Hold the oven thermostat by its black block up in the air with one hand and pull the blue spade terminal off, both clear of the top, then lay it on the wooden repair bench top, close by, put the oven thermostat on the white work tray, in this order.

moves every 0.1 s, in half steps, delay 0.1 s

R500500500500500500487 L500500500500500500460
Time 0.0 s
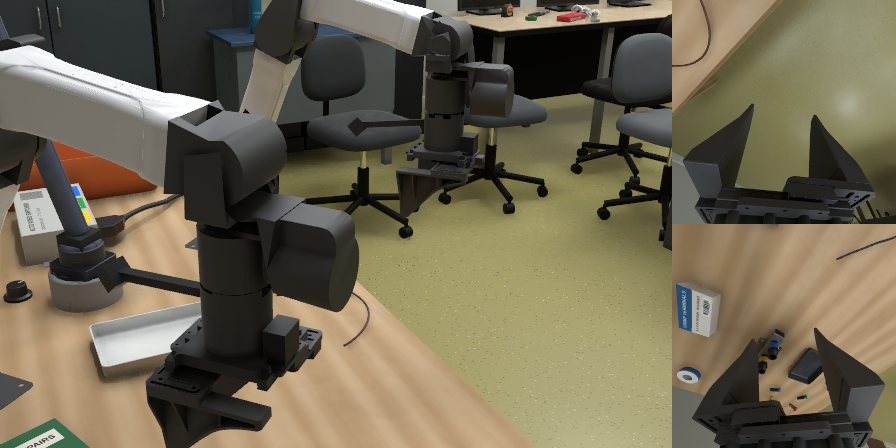C523 R467606391497600502542500591075 L528608526496600501542500591075

R499500512500500498500 L498498500496498502460
R499500532498498496500 L496498500492496503460
R499496562498496494500 L492496501486494505473
R503492591497494492500 L488492503481492507500
R502488608497492488500 L486490503477488506500
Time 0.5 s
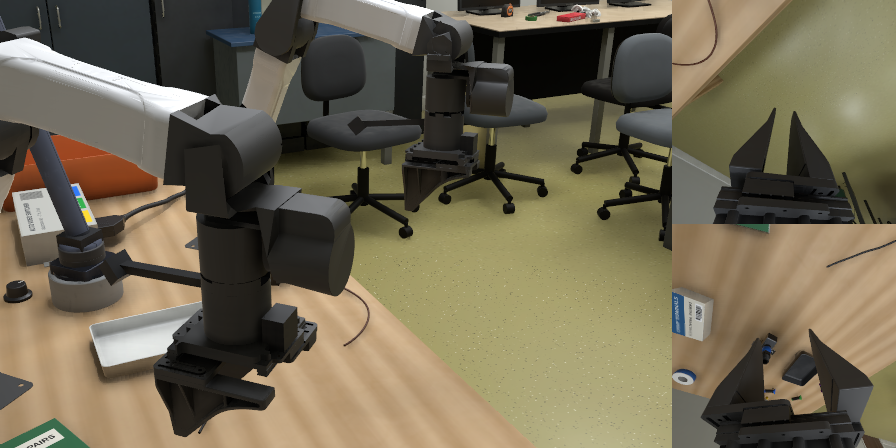C523 R467606401500600501540499592062 L526608526493600494538509592022

R501490614497492488500 L486488503473486508500
R499492614497494488500 L484488503471486508500
R501494612497494488500 L482488503471486510500
R503494617497492486500 L482488503471488510500
R507494617495492486500 L482488505469488510500
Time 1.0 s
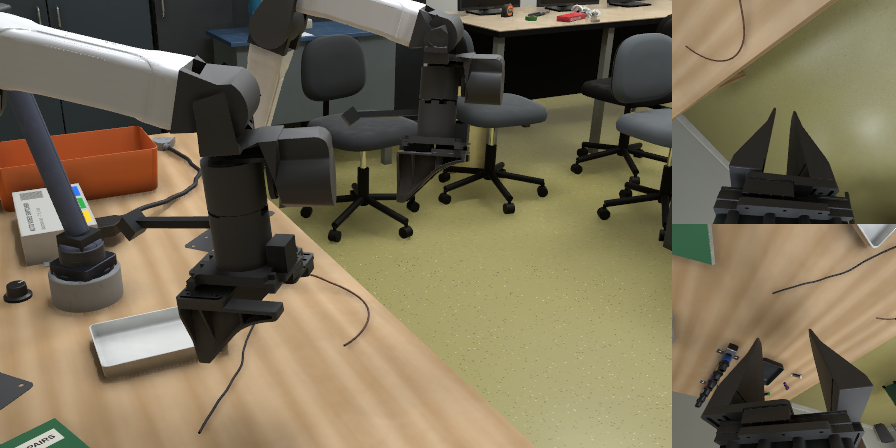C523 R468605428510599499534497594062 L523606527488595471526531591022

R507494621495492486500 L482488505469486510500
R504494623495492488500 L482488505469486510500
R502494623497492488500 L484486503469486508500
R506492623497492488500 L482486503469486508500
R509494621497494486500 L482486503471486510500
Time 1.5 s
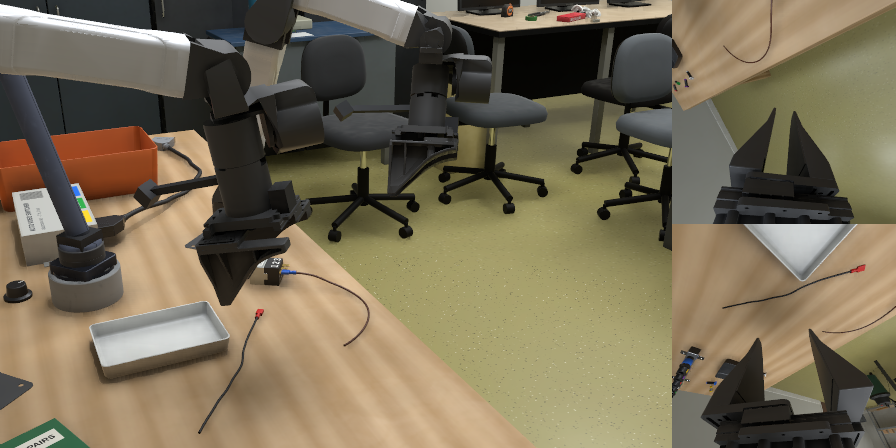C523 R469603456521598498527496596062 L519603528486584448513554583022

R507498619495494488500 L482488503471486510500
R503498619495492488500 L484488503473488508500
R505496621497492488500 L486488503475490506500
R505498619497492488500 L490490501480492504500
R507504617497492488500 L490492501484492505500
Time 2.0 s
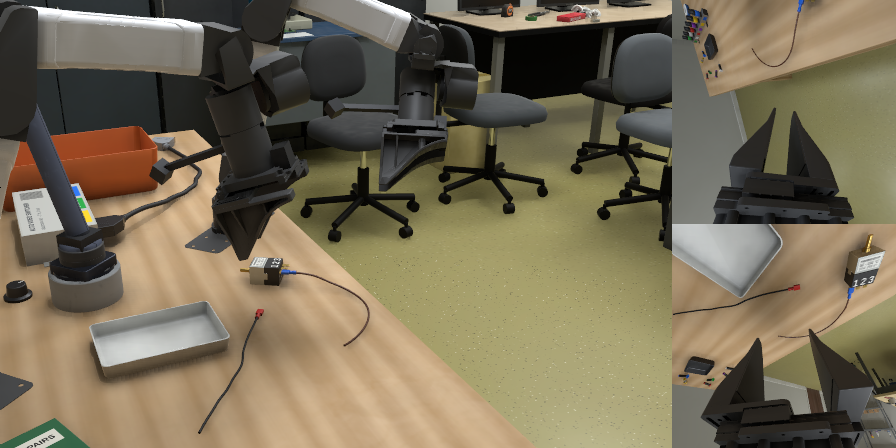C523 R471602484531595497521496598062 L516601528486571431501570571022

R507510613495492490500 L492494501488494505500
R507512611495492490500
R508522605497494490500
R509536593497494492500
R509546565496496494500
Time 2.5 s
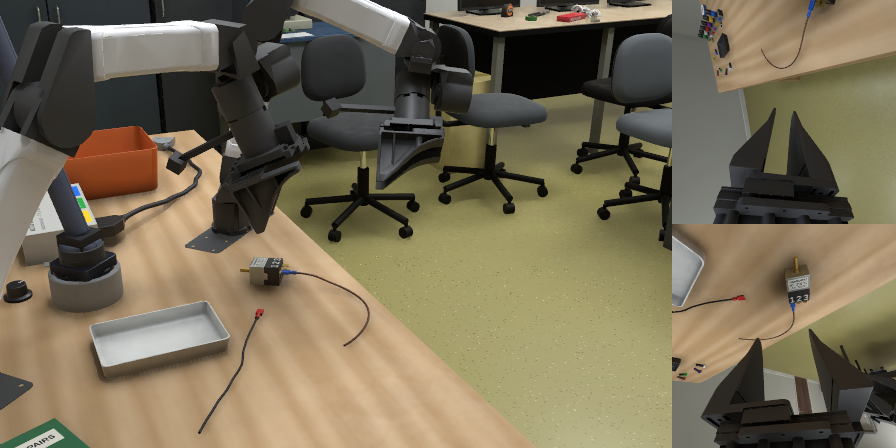C523 R473606509540592497515497599062 L515600528487567427498573568022

R507550535
R503538510
hold
hold
hold
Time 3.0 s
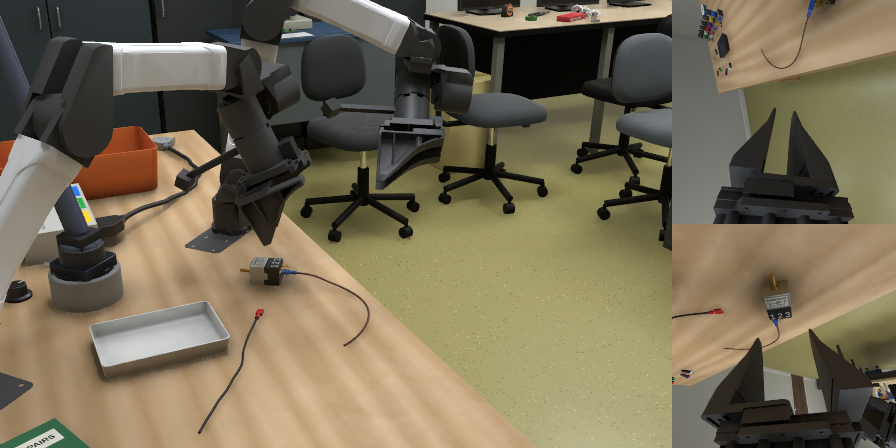C523 R474612513541591497514497599062 L515600528487567427498573568022

R502522498500502502500
R506536496502506504500
R504548496502508504500
R506550496502508504500
R506552494502506502500
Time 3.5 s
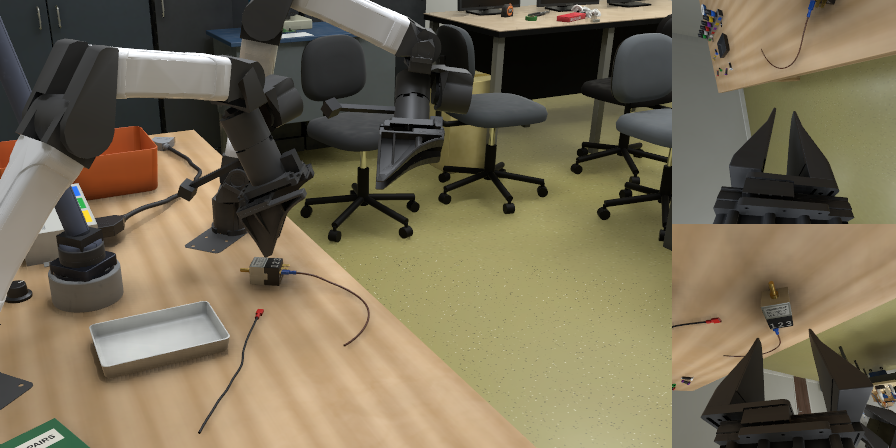C523 R475619513539592496518496598062 L515600528487567427498573568022

R504546494
R502542494
R500534496
R500522498
hold
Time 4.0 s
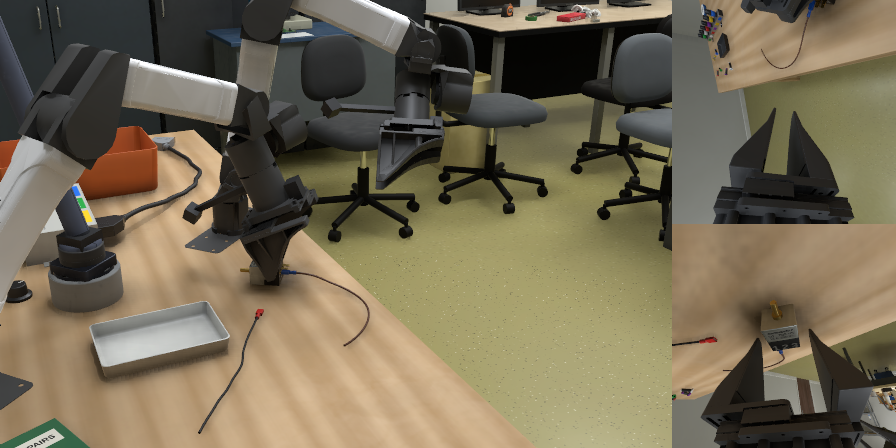C523 R476627512539592496519496598062 L515600528487567427498573568022

R500506498
hold
R500502500500500502460 L496498502
R500502500500500502460 L490496499
R502502498500502500460 L484494497498498502500
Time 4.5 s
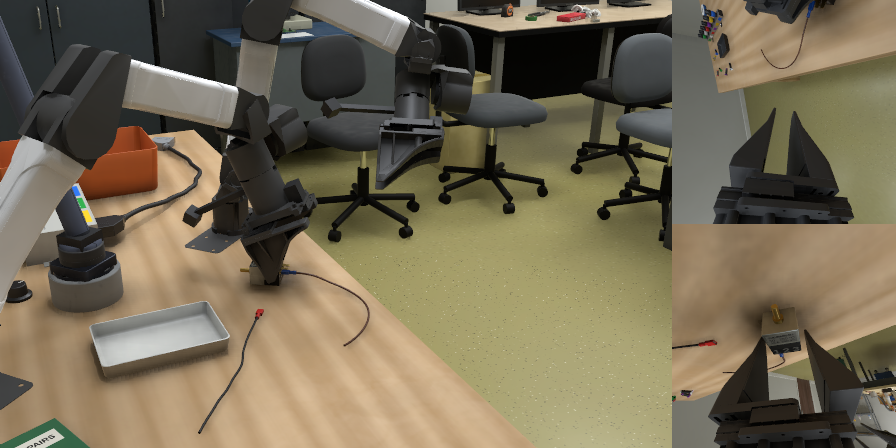C523 R475627512539592496519496598034 L514600528486567427498573568022

R502502498500502500466 L476490494496496506500
R502500498 L471486492493496508500
R502482498 L463482489491494507500
R502460496502500500500 L455482486491494509500
R502442498510496501500 L451480484491492511500
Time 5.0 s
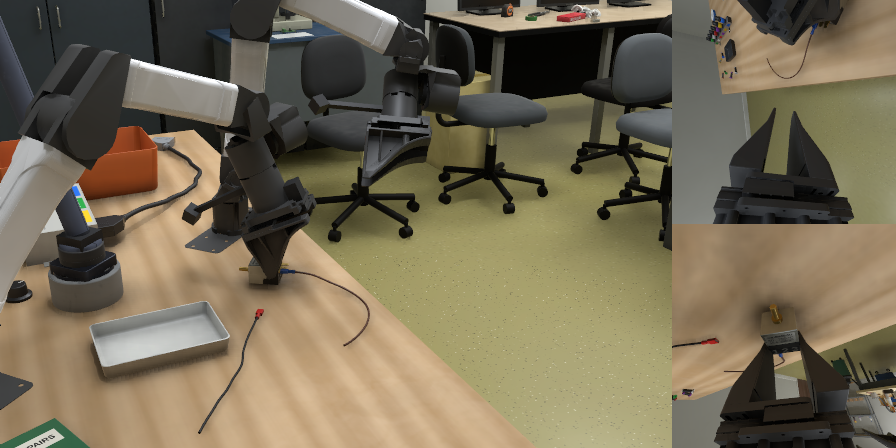C523 R475625512538592496519496598034 L507598526486563424492576564022

R500432498518492503500 L449480480491492513500
R502430498528486504500 L446482476489496515500
R504438498532484503500 L448486476489498517500
R502452496536482503500 L452494476491502517500
R502462498536482505500 L460500479493504517500
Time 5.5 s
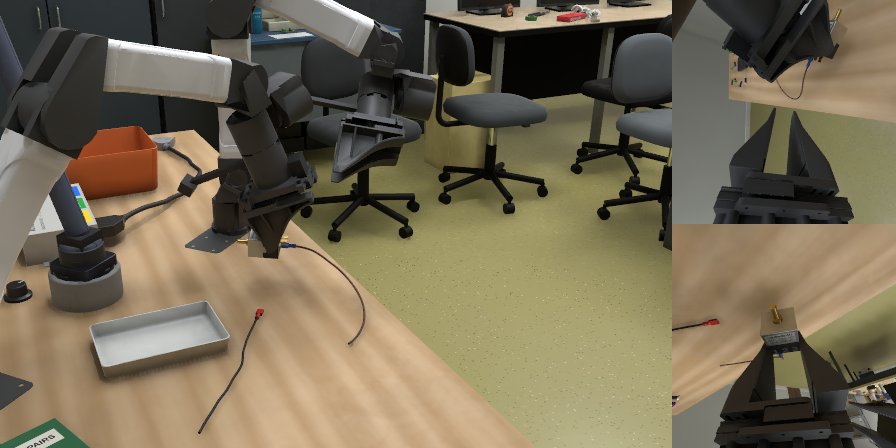C523 R476613511534593517510478597034 L496595521481555419481579558022

R502468496538482507500 L466506479493506517500
R504468494538480505500 L473508480493508515500
R502468494538480505500 L479512480495510516500
R502468496538480505500 L483516481495512514500
R502468498538482505500 L483520483497512514500
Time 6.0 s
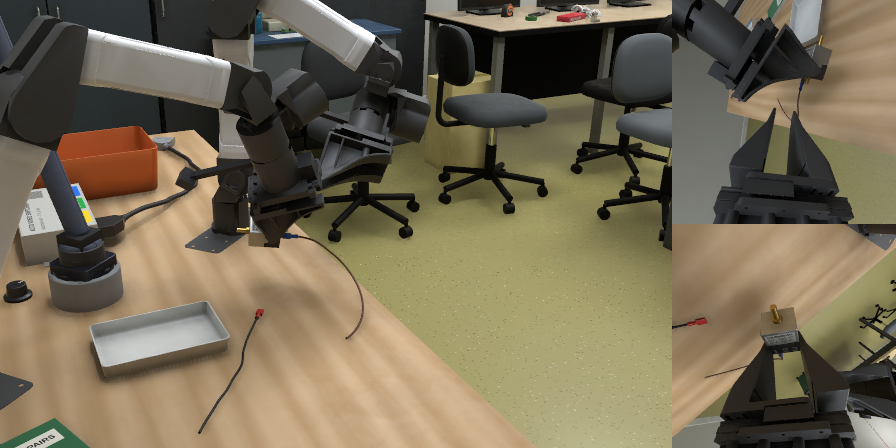C523 R476608510523585547498452588034 L491597517469548418476579556022

R502470496536484503500 L485520485497512512500
R502474498530486502500 L489518487497510510500
R502478498522490500500 L493516487495508508500
R502482500514494499500 L493516487
L495514490498502504500
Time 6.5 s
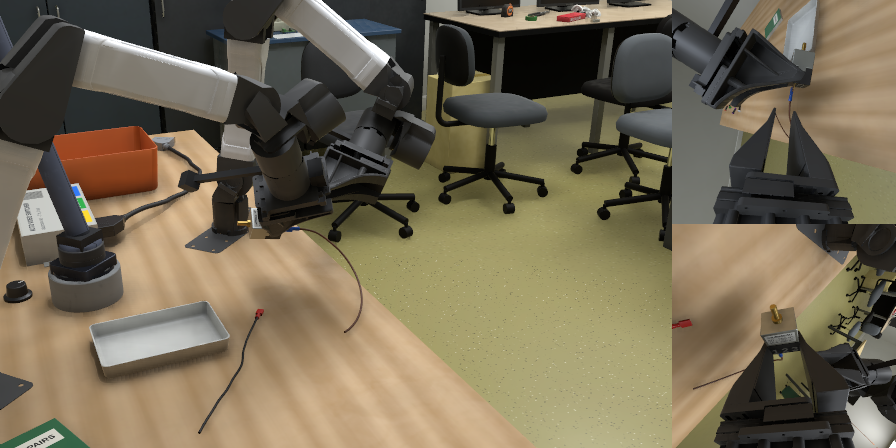C523 R476605509515575564493436577034 L488600514460544419474579556022

L496508494
hold
hold
L493512489502498500500
L486524479504496500500
L478528470504496500500
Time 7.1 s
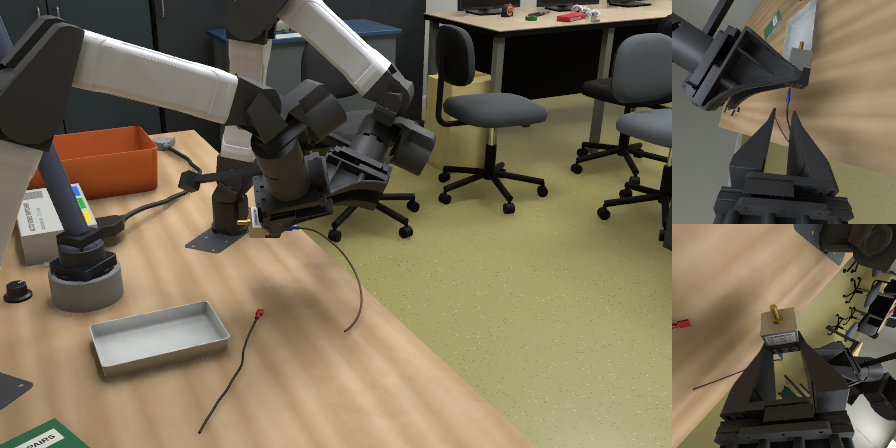C523 R476605509515575564493436576034 L487603512460545420474578557022

L476526468504496500500
L480522468504496500500
L484516471
L488512473
L490508479
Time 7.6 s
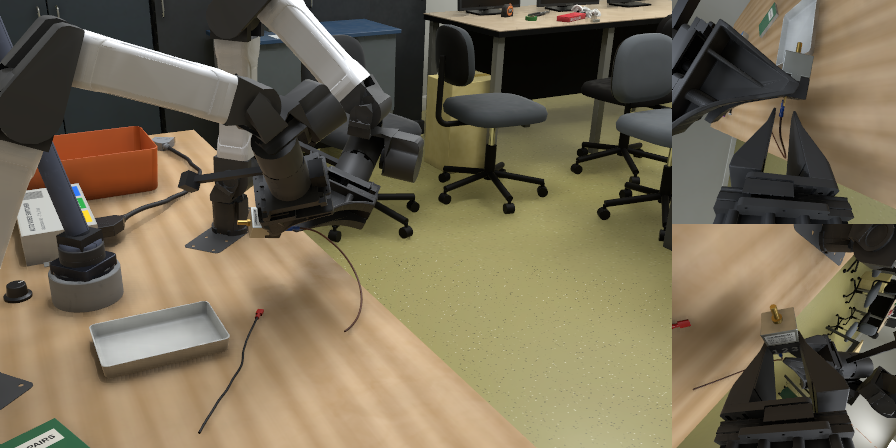C523 R476605509515575564493436576034 L483609506462547420472576558022

L493504487
hold
hold
hold
L496498498498500500478
L496496496
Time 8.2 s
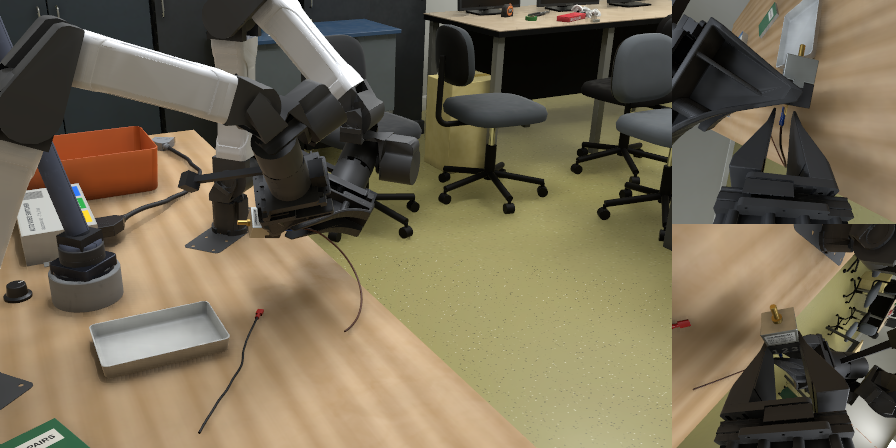C523 R476605509515575564493436576034 L482610504462547420472576559022

hold
R500490502502498498500 L500498498
R484492503502498506500 L506502498500498496500
R468494501501500516500 L516504497501494488500
R450496500498500526500 L526506496502492480500
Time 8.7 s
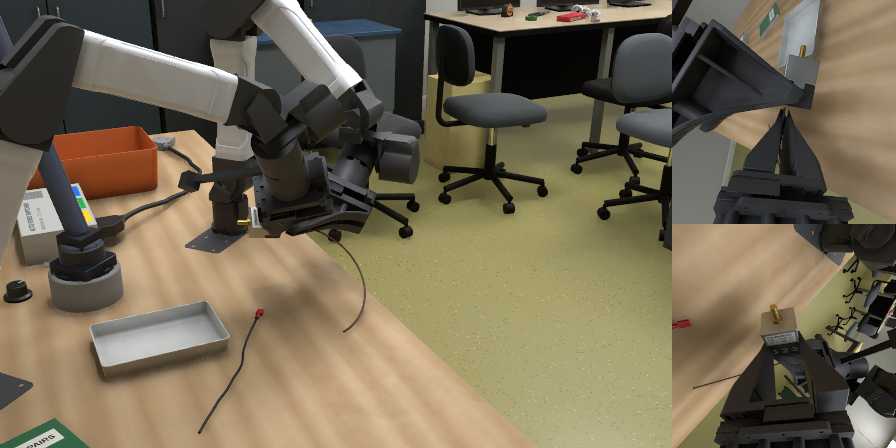C523 R475605509514575564493436576034 L482610503463547420472576558005

R432496499495498536500 L541508495502490472500
R410496497492498546500 L557512494503488466500
R388496495492496556500 L573516494503484456500
R366496495489496565500 L591520495506480448500
R348494492488492573500 L605518496505480442500
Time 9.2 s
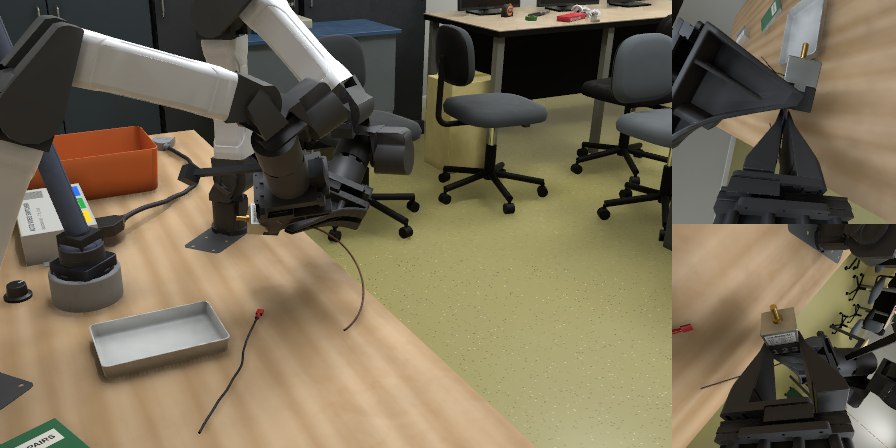C523 R474604509512576564500436577034 L482610503469550419471576558005

R344496492493480566500 L601520494500494450500
R344496490500466556500 L591520491493508459500
R344496488508456549500 L583522490488516469500
R342496490510454549500 L577522490488514471500
R342494494501470560500 L581524494495498459500
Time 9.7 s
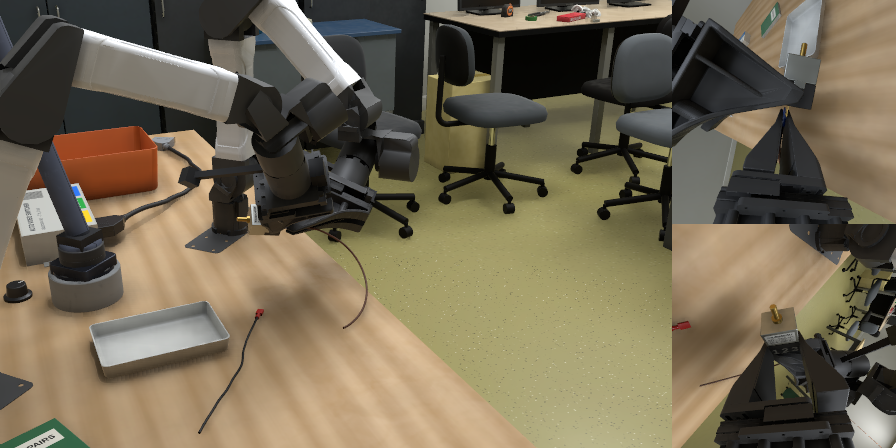C523 R474605509511574567490434575034 L483609503460545420472577557005

R344490498490490575500 L587524497502480444500
R344488500483504585500 L594522497507466434500
R346486500483506587500 L600518500509464435500
R344488498492490574500 L594518497502480448500
R344492494503470560500 L587520495495500461500
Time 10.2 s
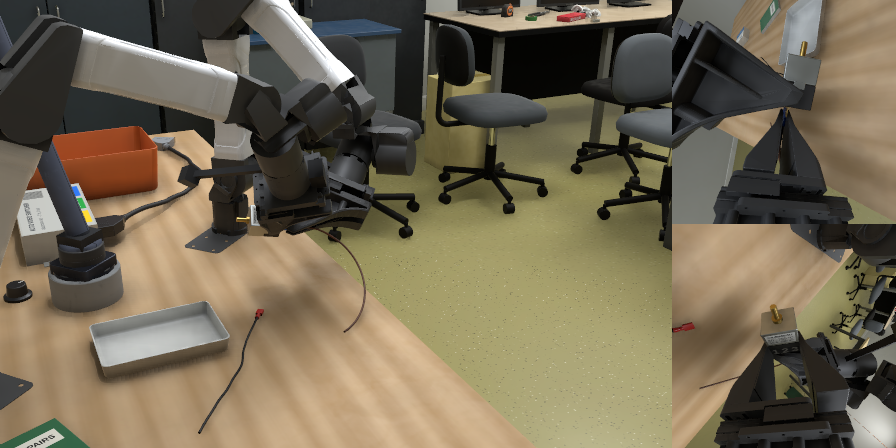C523 R474604509513577563501437577034 L483610503471551419474577558005

R342496492510456551500 L579524492490514473500
R344494492514452547500 L575526492488516475500
R344492492510458553500 L575524492488510469500
hold
L575524494493496459500
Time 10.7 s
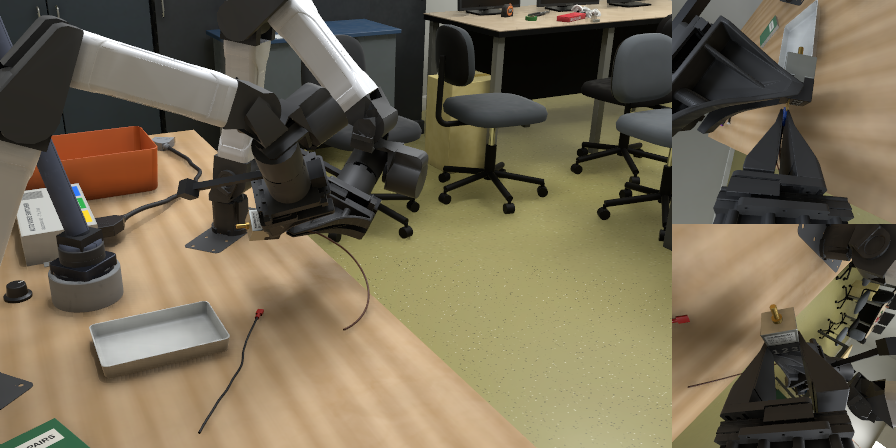C523 R474605508510573568483434573034 L483610503455543421473577557005

hold
hold
R346484500496488574500 L583526494500482450500
R347484502488500581500 L591526495505472440500
R347482502483508587500 L596522498507464432500
